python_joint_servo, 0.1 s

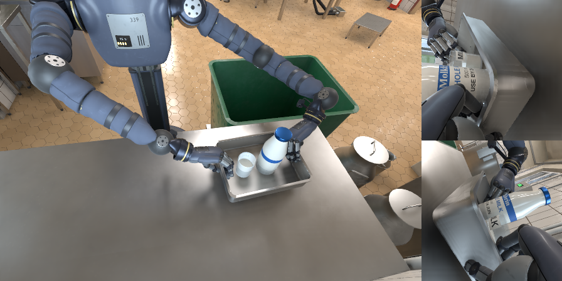R joints 89 -8 -121 59 -142 -9 -149, 606 250 56, 48 40 -78, -16 92 37, 1, tips 45 41 120, 21 56 122, 4 59 121, -13 61 120, -28 75 109. L joints 31 60 -13 63 102 -76 -119, 575 517 46, 58 4 -81, -6 100 1, 0, tips 15 -39 124, 17 -51 124, 4 -52 125, -12 -51 121, -28 -51 110. Torso joints 746. Camera 894 120 651, -57 16 -80, 19 98 6
right.servo_j([1.561, -0.131, -2.119, 1.032, -2.472, -0.149, -2.595])
right.gripper.move(0.001)
right.move_thumb(0.045, 0.041, 0.120)
right.move_index(0.021, 0.056, 0.122)
right.move_middle(0.004, 0.059, 0.121)
right.move_ring(-0.013, 0.061, 0.120)
right.move_little(-0.028, 0.075, 0.109)
left.servo_j([0.549, 1.039, -0.222, 1.103, 1.782, -1.332, -2.073])
left.gripper.move(0.000)
left.move_thumb(0.015, -0.039, 0.124)
left.move_index(0.017, -0.051, 0.124)
left.move_middle(0.004, -0.052, 0.125)
left.move_ring(-0.012, -0.051, 0.121)
left.move_little(-0.028, -0.051, 0.110)
torso.move(0.746)

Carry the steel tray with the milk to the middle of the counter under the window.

right.servo_j([1.549, -0.106, -2.065, 1.061, -2.473, -0.110, -2.622])
right.gripper.move(0.000)
right.move_thumb(0.039, 0.070, 0.105)
right.move_index(0.021, 0.046, 0.117)
right.move_middle(0.005, 0.049, 0.115)
right.move_ring(-0.012, 0.052, 0.116)
right.move_little(-0.027, 0.076, 0.109)
left.servo_j([0.536, 1.050, -0.211, 1.128, 1.791, -1.326, -2.054])
left.move_thumb(0.019, -0.071, 0.107)
left.move_index(0.020, -0.036, 0.117)
left.move_middle(0.005, -0.045, 0.121)
left.move_ring(-0.012, -0.046, 0.119)
left.move_little(-0.027, -0.049, 0.108)
